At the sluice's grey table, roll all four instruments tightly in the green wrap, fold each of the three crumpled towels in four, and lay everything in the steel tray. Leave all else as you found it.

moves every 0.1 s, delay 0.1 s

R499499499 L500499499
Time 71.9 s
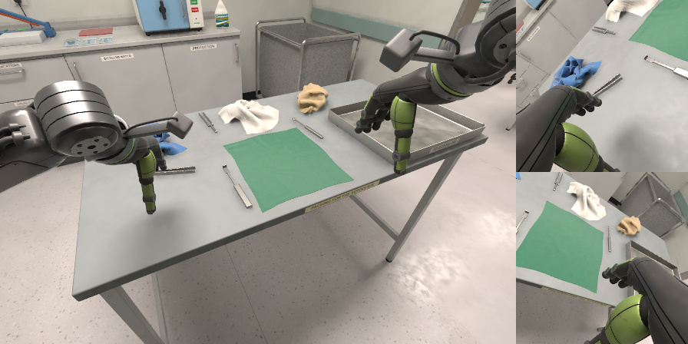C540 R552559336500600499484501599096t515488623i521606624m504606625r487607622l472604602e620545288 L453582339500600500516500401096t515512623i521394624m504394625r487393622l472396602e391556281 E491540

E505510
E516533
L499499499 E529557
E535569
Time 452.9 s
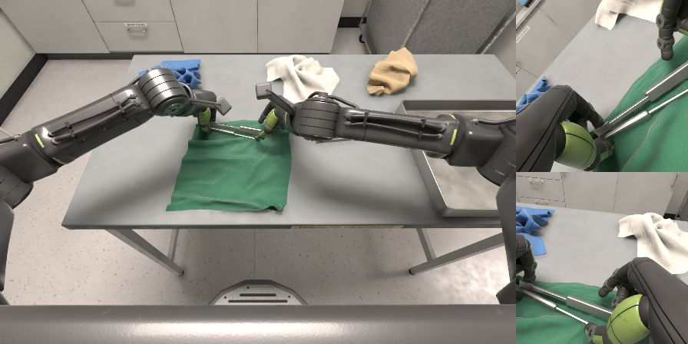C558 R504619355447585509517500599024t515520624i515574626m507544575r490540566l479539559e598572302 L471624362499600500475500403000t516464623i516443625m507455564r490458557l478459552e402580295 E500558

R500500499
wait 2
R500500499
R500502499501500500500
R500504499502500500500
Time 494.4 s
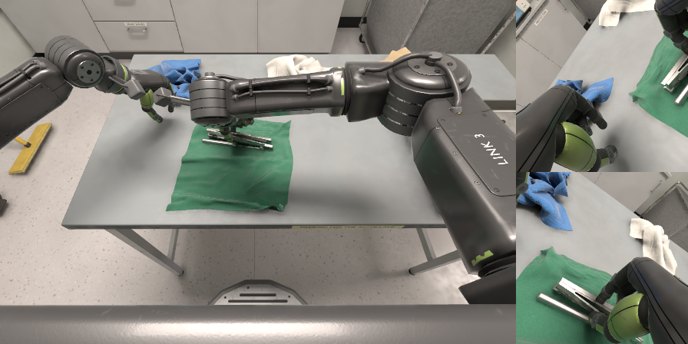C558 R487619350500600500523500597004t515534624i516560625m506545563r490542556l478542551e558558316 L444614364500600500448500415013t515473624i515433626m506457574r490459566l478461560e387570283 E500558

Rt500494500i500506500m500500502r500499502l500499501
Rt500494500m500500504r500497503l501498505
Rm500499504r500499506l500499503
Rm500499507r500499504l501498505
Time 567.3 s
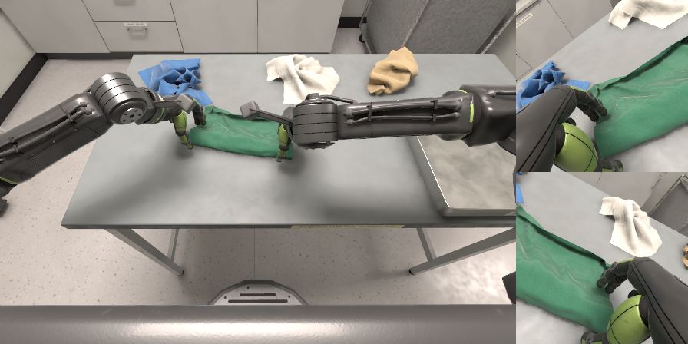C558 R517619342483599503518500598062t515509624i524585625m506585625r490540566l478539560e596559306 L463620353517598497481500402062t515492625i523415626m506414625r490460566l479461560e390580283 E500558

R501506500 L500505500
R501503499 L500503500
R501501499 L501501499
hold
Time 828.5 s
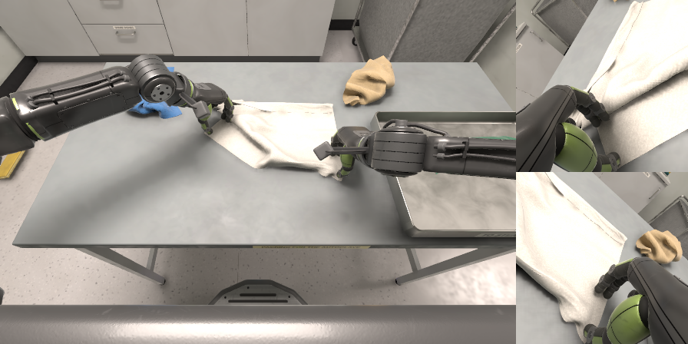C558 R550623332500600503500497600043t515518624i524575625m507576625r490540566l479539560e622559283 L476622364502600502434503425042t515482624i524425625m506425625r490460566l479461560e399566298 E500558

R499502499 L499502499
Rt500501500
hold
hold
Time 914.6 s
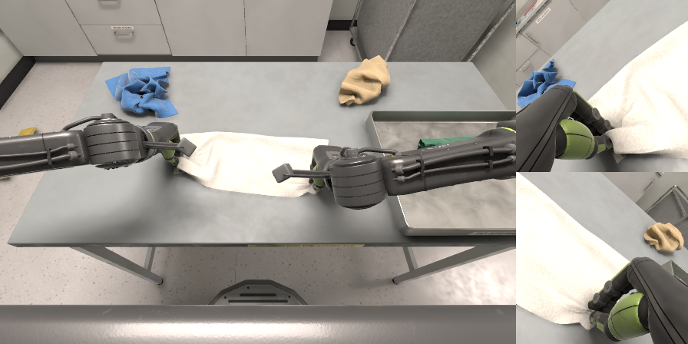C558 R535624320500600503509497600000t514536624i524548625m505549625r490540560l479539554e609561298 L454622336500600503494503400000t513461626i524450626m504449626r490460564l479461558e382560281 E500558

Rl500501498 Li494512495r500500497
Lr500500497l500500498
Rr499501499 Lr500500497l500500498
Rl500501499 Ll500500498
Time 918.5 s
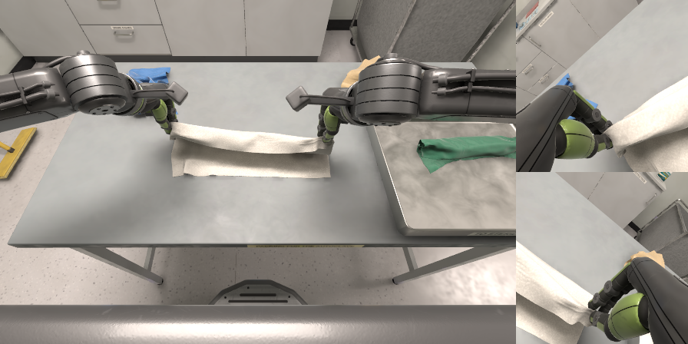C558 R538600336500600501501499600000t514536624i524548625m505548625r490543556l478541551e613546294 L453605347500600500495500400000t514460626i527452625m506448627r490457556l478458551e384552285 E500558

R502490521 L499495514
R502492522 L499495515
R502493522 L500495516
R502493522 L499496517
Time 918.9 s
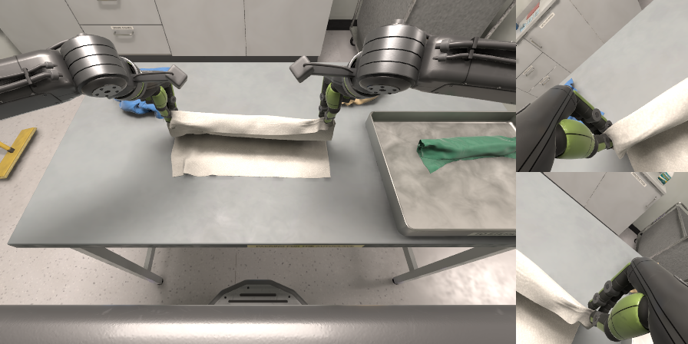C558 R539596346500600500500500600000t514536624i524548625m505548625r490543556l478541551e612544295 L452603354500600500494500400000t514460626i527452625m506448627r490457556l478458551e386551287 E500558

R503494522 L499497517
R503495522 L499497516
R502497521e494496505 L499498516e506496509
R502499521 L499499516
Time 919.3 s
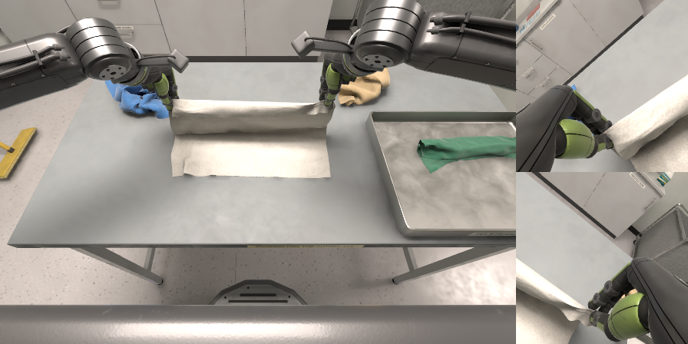C558 R539594356500600500500500600000t514536624i524548625m505548625r490543556l478541551e610544297 L452602361500600500494500400000t514460626i527452625m506448627r490457556l478458551e389551290 E500558

R502501521 L499499516
R502502519 L499500515
R502502516 L499501513
R502502511 L499500508
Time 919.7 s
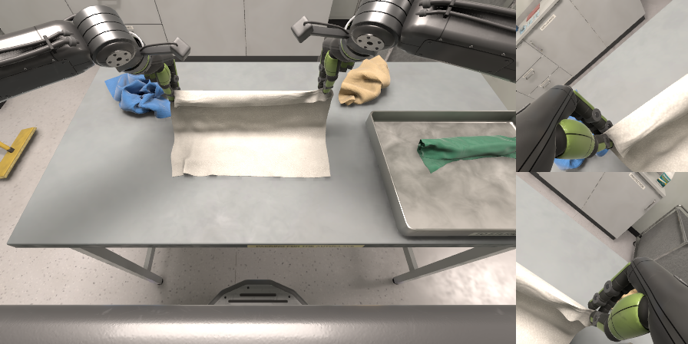C558 R540594365500600500500500600000t514536624i524548625m505548625r490543556l478541551e606544300 L451602369500600500494500400000t514460626i527452625m506448627r490457556l478458551e392550294 E500558

R501501506 L499499504
R501499502 L500499501
L500499500
hold
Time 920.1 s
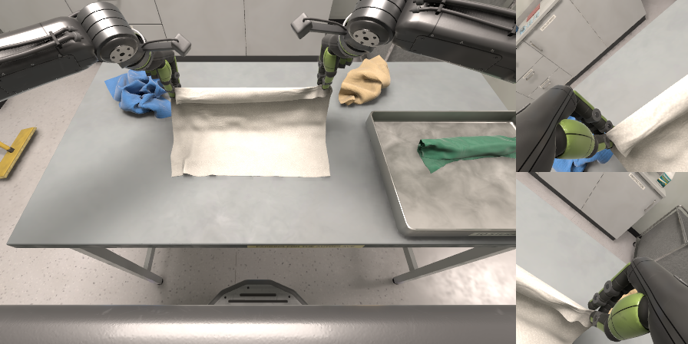C558 R540595369500600500500500600000t514536624i524548625m505548625r490543556l478541551e605544301 L451602371500600500494500400000t514460626i527452625m506448627r490457556l478458551e393550295 E500558

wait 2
R501500497499500501500 L500500497499499500500
R501501495497500502500 L500500496497499499500
R501502491495500502500 L500501493495499498500
R501502488494500503500 L500502491494498497500
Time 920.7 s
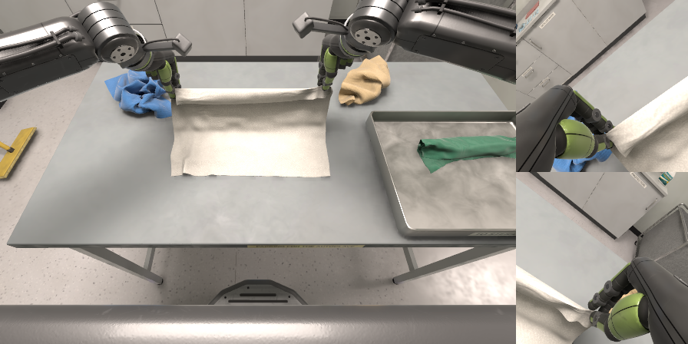C558 R540595368499600498500502600000t514536624i524548625m505548625r490543556l478541551e606545300 L451603371501600498495498400000t514460626i527452625m506448627r490457556l478458551e393551295 E500558

R500503485492500504500 L500503488492497496500
R500505483490500505500 L500503487490497495500
R501506483490500504500 L500503486489498496500
R501506483490500503500 L500503486489498497500
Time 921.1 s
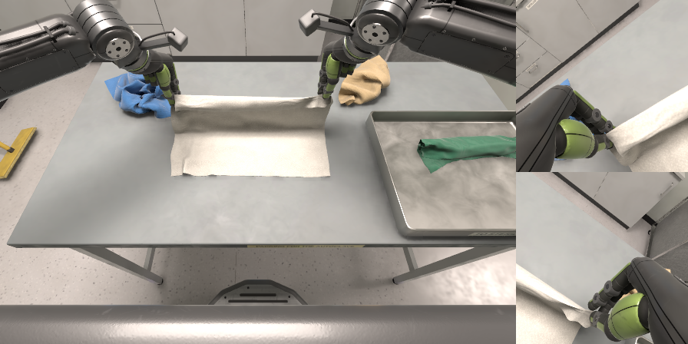C558 R540597362493599486500514599000t514536624i524548625m505548625r490543556l478541551e607546299 L451604366507599487499487401000t514460626i527452625m506448627r490457556l478458551e392551294 E500558

R500506483489501502500 L500503486490499498500
R500506483489501502500 L500503486489499499500
R500507482489500501500e500499500 L500503486489500500500
R501508482489499500500 L500502486489500500500
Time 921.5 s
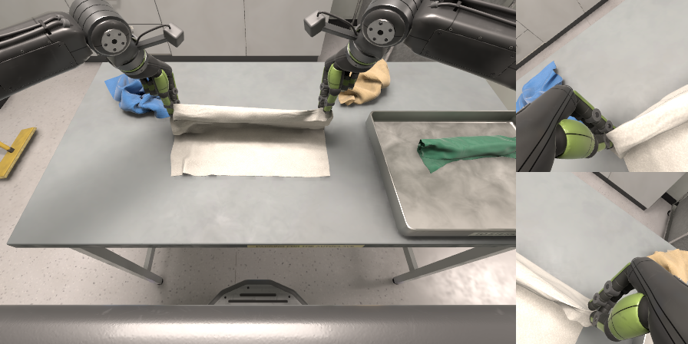C558 R540600355490596473500527596000t514536624i524548625m505548625r490543556l478541551e608547298 L451606360510596473500473404000t514460626i527452625m506448627r490457556l478458551e393551295 E500558

R500507483489499500500 L500502486489500500500
R500508483488500500500 L500504486489500500500
R500508484489500500500 L500503486489500500500
R500509484489500500500 L500503486489500500500
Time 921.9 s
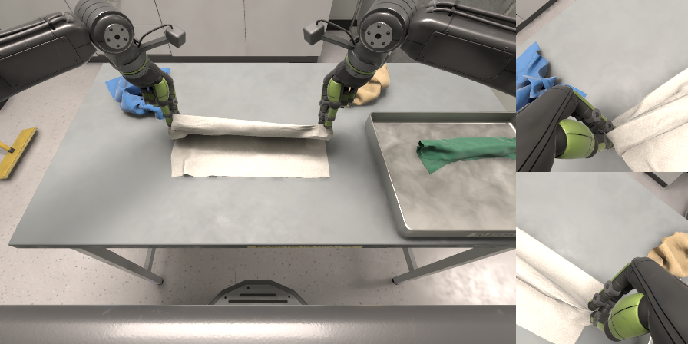C558 R540605346489589455500545589000t514536624i524548625m505548625r490543556l478541551e608548299 L451609353510589456500455411000t514460626i527452625m506448627r490457556l478458551e394552296 E500558

R500511484489500500500 L500504486489500500500
R500512485490500500500 L500505486489500500500
R501512485490500500500 L500505486490500500500
R501511486490500500500 L500505487490500500500
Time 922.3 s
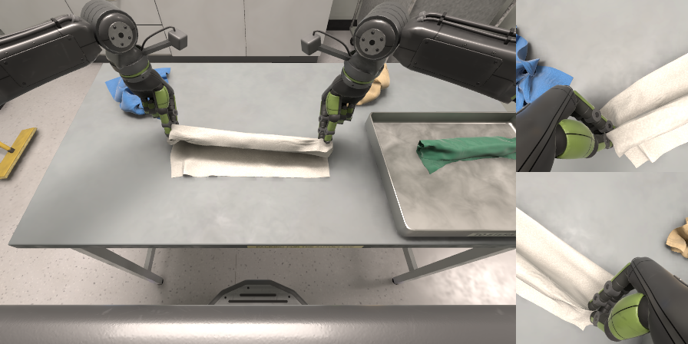C558 R540609339489580442500559581000t514536624i523547625m505548625r490543556l478541551e607551300 L451610347511580441500441419000t514459626i527452625m506448627r490457556l478458551e396553297 E500558

R500510487491500500500 L500504488491500500500
R500509489492500500500 L500503489492500500500
R500506491494500500500 L500502492494500500500
R500503494497500500500 L500502495497500500500
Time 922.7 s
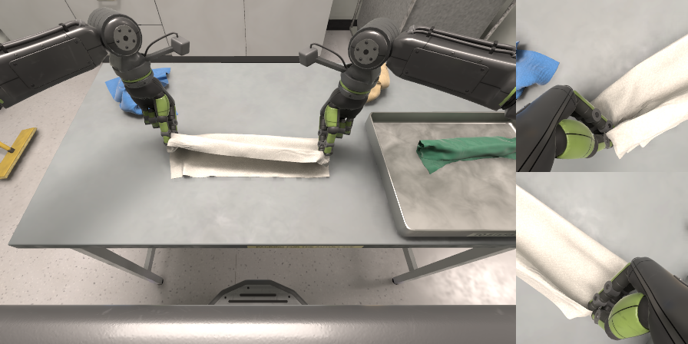C558 R540614333489571431500570572000t513540623i524547625m505545623r490543556l478541551e606554300 L451612341511571431500430428000t514459626i527452625m506448627r490457556l478458551e397555298 E500558

R500501497
L500499498499500500500
hold
hold
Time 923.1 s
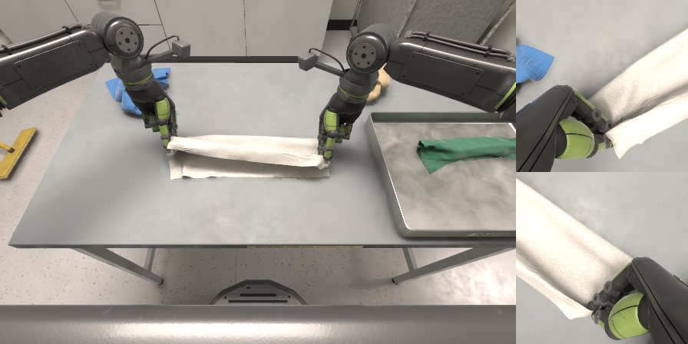C558 R540615332489569429500572570000t513540623i524547625m505545623r490543556l478541551e606555300 L451613340511569429500428431000t514459626i527452625m506448627r490457556l478458551e397555299 E500558

hold
hold
L500499499
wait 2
R500500499 L500500499
R500501500 L500501499501500500500
R501503501 L500503499
R501504502501500500500 L500505499501500500500
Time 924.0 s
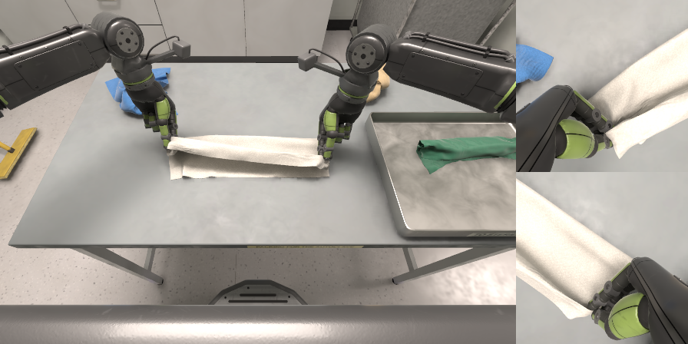C558 R540615332489569429500572570000t513540623i524547625m505545623r490543556l478541551e605555300 L451613340511569429500428430000t514459626i527452625m506448627r490457556l478458551e397555299 E500558

R501506503502500500500 L501507500502500500500e499500499
R501507504503500500500e499501501 L501508500503500500500
R501507503505500500500e499499501 L501507499505500500500
R500505503507500500500 L501507498507500500500
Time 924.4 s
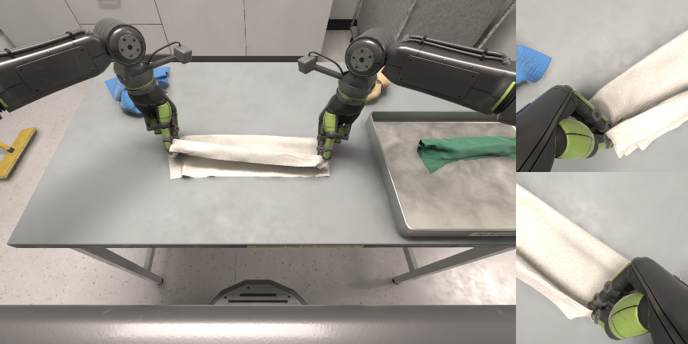C558 R541618334489571430500570571000t513540623i524547625m505545623r490543556l478541551e605555300 L452616340511571431500430428000t514459626i527452625m506448627r490457556l478458551e397555298 E500558

R500506501508500500500 L500508498508500500500
R500506500509500500500 L500508498509500500500
R500505501509500500500 L500506499509500500500
R501504501508500500500 L500505499508500500500
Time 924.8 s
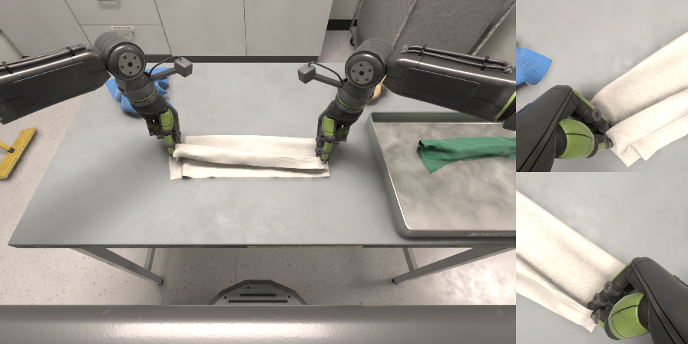C558 R540621335489579439500561579000t513540623i524547625m505545623r490543556l478541551e607556299 L452621340510579439500439421000t514459626i527452625m506448627r490457556l478458551e394556295 E500558

R501503500506500500500 L500504499506500500500
R500501499504500500500 L500502499504500500500
R500500499
R500500499501500500500
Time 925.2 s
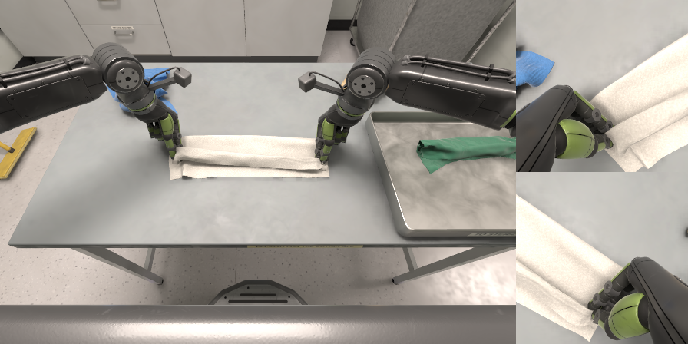C558 R541623336489584447500554584000t513540623i524547625m505545623r490543556l478541551e609556297 L452623341510584447500447415000t514459626i527452625m506448627r490457556l478458551e392557293 E500558

hold
hold
hold
Rt505523489i496488494m500492495 Lt505468486i493511495m498515491
Rt503509496i500501500m500505500r500498502l500499501 Lt503484494i496500499m500503496r500501502l500501501
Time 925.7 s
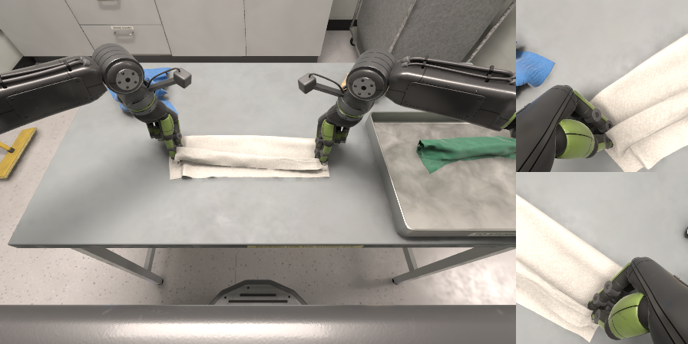C558 R541623336489584447500553585000t513540623i523547625m505545623r490543556l478541551e609556297 L452623341510584447500447415000t514459626i527452625m506448627r490457556l478458551e391557293 E500558

Rt502487501i502520502m501525503r500499503l501498505 Lt502511499i498483501m500483499r500501504l501502506
Rt502474502i503530501m501528503r500499506l501498508 Lt501525499i499473500m500476499r500502509l501502505
Rt501471502i500527499m501528501r500499505 Lt500531499i499477499m499476499l501501507
Rt500483501i499521499m501523501 Lt500521499i498478498m498475500r500501505
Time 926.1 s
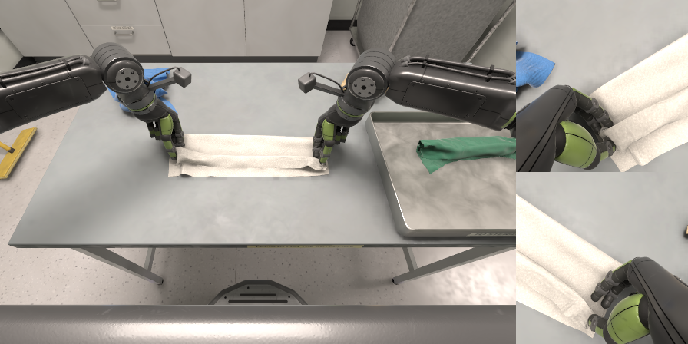C558 R540623336489584447500553585015t515531624i524561626m505560624r490542559l479539555e609556297 L452623341510584447500447415013t516466625i524438626m507439624r490459560l479460555e391557293 E500558

Ri500517499m501520501r500500502l500500502 Lt500508499i498482498m498479500l500500502
Ri500515499m501518501r500500502 Lt500501500i499484499m499481501r500500501l500500501
Ri501514500m501518502 Li500487500m499483502
Rm501517502r500500502 Lm500484503
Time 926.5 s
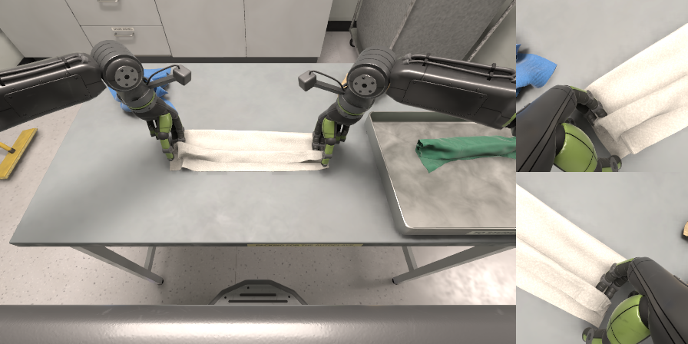C558 R540622337489585448499552586048t515514625i523578624m506575623r490541564l479539560e609556299 L452621342510585448500448414050t515486624i522421623m505422622r490459566l479461559e391557294 E500558

R501506500499500499500i501511501m501516503r500500502 L499507499500500500500i501490501
R501507498503500499500m500516503r500499501 L499508497503500500500m501486503
R501507496507500500500i501510501m500515503r500499501 L499508496506499500500i502492502m501486504
R501506495509500500500 L499507494509499500500i502493502
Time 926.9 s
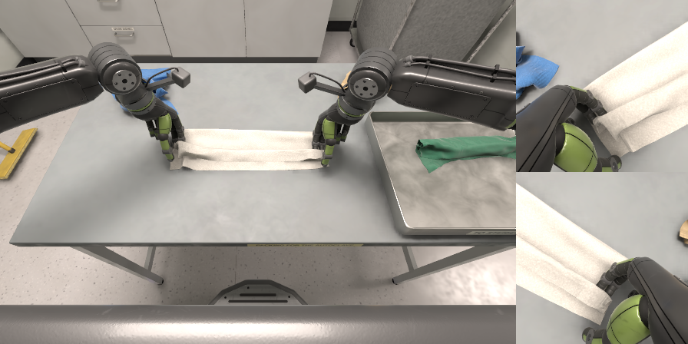C558 R540622337490588453500547588051t515514625i523581624m507579624r490541566l479539560e610556298 L452621342511588453500453412052t515486624i523418624m505420623r490459566l479461559e390557293 E500558

R501506494511500499500i501508501m500514503 L499507493511500500500
R501506493512500499500i501506501m500512503 L499507493511500500500i501496501m501489503
R501505493512500500500i501503501m500510503 L499506493512500500500i501498500
R501504493512500500500i500500501 L500504493512500500500i500501500m501491503
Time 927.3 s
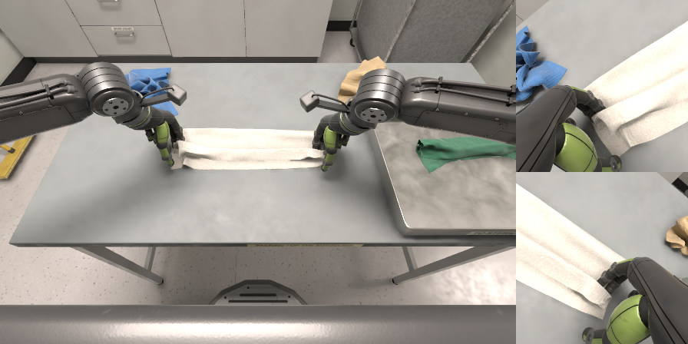C558 R540622335490595471500529596057t515514625i524587626m507584625r490540566l479539560e614556294 L452621340511595471500471404056t515486624i524413626m506417625r490459566l479461559e385557287 E500558

R501503493512500500500i500495500m500507502 L500503493512500500500i500504499m500492502
R501502493511500500500i499493500m500504501e505504493 L500502493511500500500i499506499m500494501
R501501493511500500500i499493499m499502500e505502494 L500501493511500500500i499505500m500498501e493501489
R500499493511500500500m499499500 L500500493511500500500m500501500
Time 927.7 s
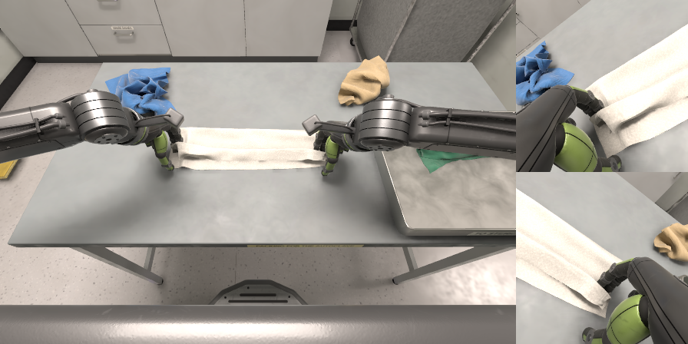C558 R541622333490599489500511599057t515514625i524582626m507589627r490540566l479539560e618557289 L452621337510599489500489401056t515486624i524418625m507411627r490459566l479461559e381558281 E500558

R500497493510500500500m499496500 L500496493510500500500i500502500m500504500
R500494495m500492499 L500493495m499507498
R500489497m500492498 L500489497m499507498
R500483499 L500485499500500500500m500505498
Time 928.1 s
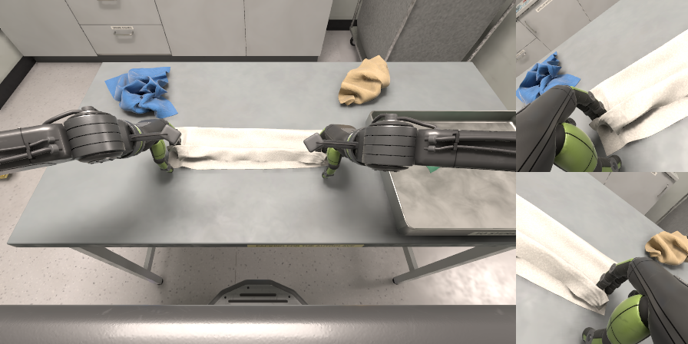C558 R541621331490599500500500600053t515514625i523579625m506585627r490540566l479539560e620558287 L452620336510599500500500400053t515486624i524421625m507415627r490459566l479461559e379558277 E500558

R500479499 L500480499m500503499
R500475499 L500474499
R500475499 L500475499
R500485499 L501485499
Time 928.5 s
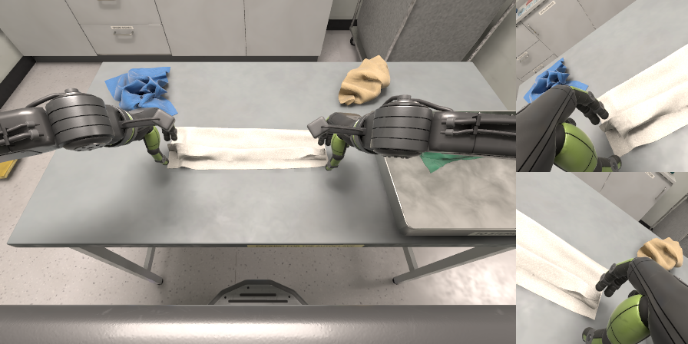C558 R541611331490599500500500600051t515514625i523579625m506580625r490540566l479539560e620555286 L452610336510599500500500400050t515486624i524421625m506420625r490459566l479461559e378555276 E500558

R500495499
hold
L500500499
hold
Rt500501500i500498500m500498500 Lt500498500i500502500m500502500
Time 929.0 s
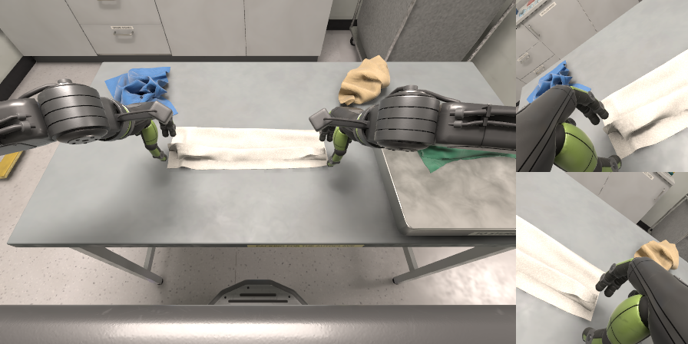C558 R541609331490599499500501600051t515514625i523579625m506580625r490540566l479539560e620553286 L452608336510599500500500400050t515486624i524421625m506421625r490459566l479461559e378554276 E500558

R500500500501500500500t500504500i500495500m500495500 L501500500t500495500i500505500m500505500
R500501503 L501501502
R499502507500500499500t500501500i501500500m501500500 L502502506501500501500t500496500i500502500m500501500
R499504512500500498500t500508499i500496500m500497500r500500499l500500499 L504504509501500503500t500500501i500501500m500501500
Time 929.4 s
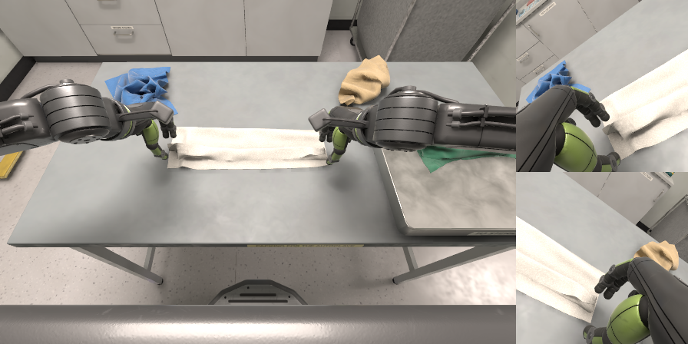C558 R541609333490600500500500600043t515517625i523575625m506575625r490540566l479539560e620553287 L452609337510599500500500400041t515482624i524425625m506425625r490459566l479461559e379554277 E500558

R499505516501500497500t500501500i500499500m500499500r499500500l501500500e492498510 L505506512501500503500t500495500i500503500m500502500
R499506518501500497500t501509498i499495499m500495499r500500499l500500499 L505506514501500503500t500499500i500501500m500501500
R499506519501501496500t500499500i500501500m500501500r500500501l500500501 L505506514501500504500
R499506518501501496500m500501500 L506506514501500504500t500502500e511499516
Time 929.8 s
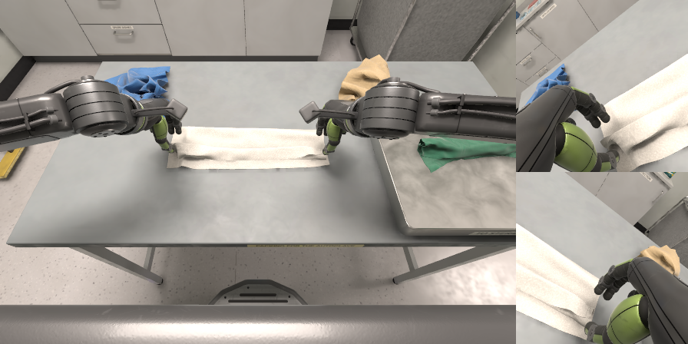C558 R540611340494600501500499600035t515523624i523572625m506573625r490540565l479539559e617553290 L454611342505600501500501400037t515479624i524427625m506426625r490459566l479461559e382555282 E500558

R499507516502500497500 L505507513501500503500i500499500
R499507514502500498500 L504507511501500502500
R499508509501500498500t500499500 L503509507501500502500
R500508505 L502508503
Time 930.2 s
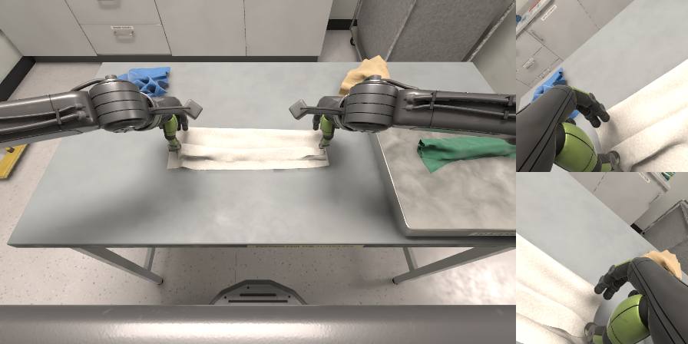C558 R540616347499600502500498600039t515520624i524574625m506574625r490540566l479539560e613555294 L455616348501600502500502400040t515481625i524426625m506426625r490459566l479461559e386556287 E500558

R500508502 L501508501
R500509499 L500508500
R500508499 L500508499
R500508499 L500507499
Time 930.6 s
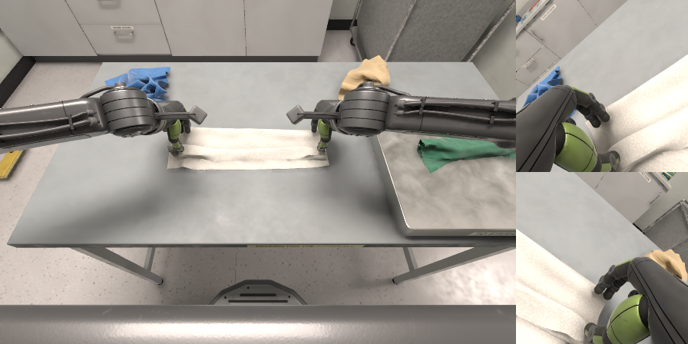C558 R540620348500600503500497600040t515519624i524574625m506574625r490540566l479539560e612557295 L456620349500600502500502400040t515481625i524426625m506426625r490459566l479461559e388559289 E500558

R500507499 L500506499
R501506499 L500505499
R501504500 L500504499
R500503499 L500503499
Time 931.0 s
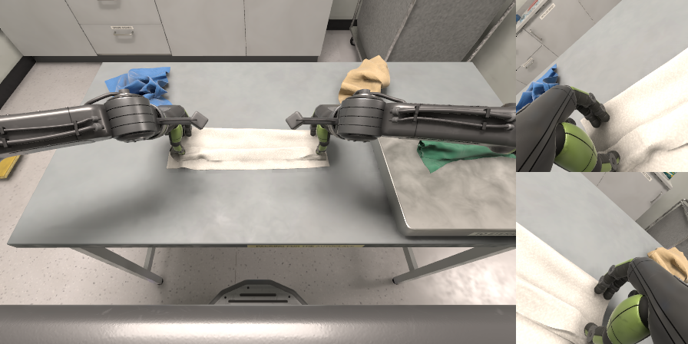C558 R540623348500600503500497600040t515520624i524574625m506574625r490540566l479539560e611559295 L456622349500600502500502400040t515481625i524426625m506426625r490459566l479461559e388560289 E500558

L500502499
R500502499
L500501499
Lt499501500
hold
